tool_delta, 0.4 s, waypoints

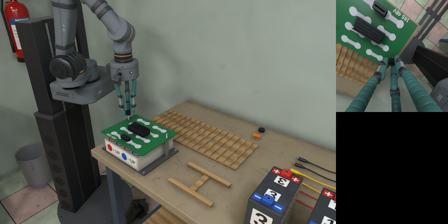R -156 450 875, 0 100 -1, -83 0 -55, 23. Base. Camera 563, 0 46 89, 100 0 0

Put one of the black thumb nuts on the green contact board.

R500500509500501500491 B500500500
